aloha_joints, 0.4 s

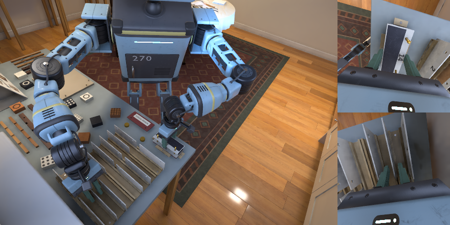R joints 110 29 -104 55 -77 56 -22, 692 -234 47, 24 24 -94, 70 -71 0, 24. L joints 107 21 -98 97 82 -80 -58, 471 56 40, 0 -1 -100, 70 -71 0, 57. Torso joints 425. Base. Camera 993 -70 767, -69 14 -71, 12 99 8
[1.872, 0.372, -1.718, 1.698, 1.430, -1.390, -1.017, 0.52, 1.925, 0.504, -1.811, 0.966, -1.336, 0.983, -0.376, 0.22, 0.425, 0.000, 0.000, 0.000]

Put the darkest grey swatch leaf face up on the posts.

[1.838, 0.365, -1.734, 1.676, 1.396, -1.363, -1.024, 0.66, 1.925, 0.504, -1.812, 0.966, -1.337, 0.983, -0.376, 0.00, 0.425, 0.000, 0.000, 0.000]
